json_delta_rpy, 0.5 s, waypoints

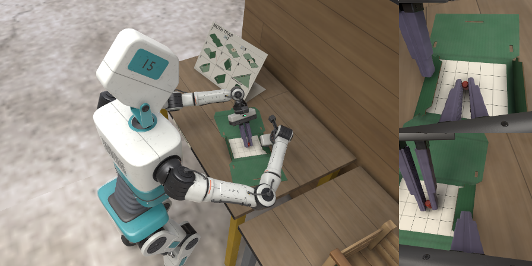R 609 -160 32, 25 44 -86, 88 -48 1, 0. L 548 -100 20, -14 -55 -82, -97 25 -1, 13. Base. Camera -267 -747 1284, 40 51 -76, 78 -63 -1

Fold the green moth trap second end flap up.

{"right": {"position": {"x": -1.2, "y": 1.8, "z": -7.0}, "rotation": {"roll": 0.1, "pitch": 0.4, "yaw": 0.2}}, "left": {"position": {"x": -0.4, "y": 1.3, "z": -13.7}, "rotation": {"roll": 0.9, "pitch": 0.1, "yaw": 0.2}, "grip": 0.07}}
